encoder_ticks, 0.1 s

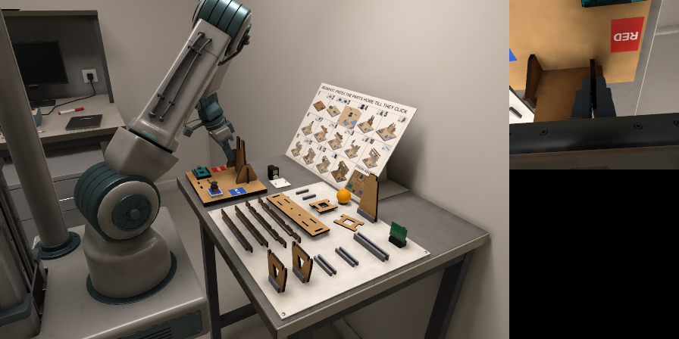R joints -18 41 50 108 -67 53 -74, 418 395 939, 36 -1 -93, 2 100 0, 5. Torso joints 528. Base. Camera 63 -554 1370, 38 82 -43, 90 -43 -1
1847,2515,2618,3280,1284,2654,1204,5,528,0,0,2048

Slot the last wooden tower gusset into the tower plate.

1842,2521,2611,3283,1275,2649,1213,0,528,0,0,2048
